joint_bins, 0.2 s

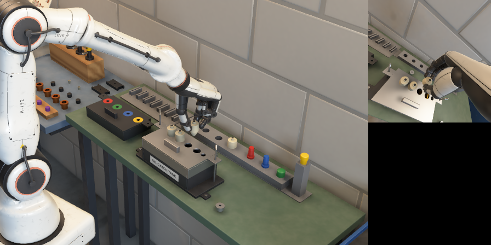R joints 18 1 123 5 22 -21, 587 -138 157, 2 0 -100, 98 -22 2, 20, tips 21 45 176, 35 87 178, 9 87 178, -14 60 79, -31 59 72. Torso joints 505. Base. Camera -577 -896 1059, 69 47 -54, 57 -82 2

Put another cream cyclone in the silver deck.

130 118 138 132 129 122 10 128 128 128 128 128 128 128 128 128 128 128 128 128 128 128 128 128 128 128
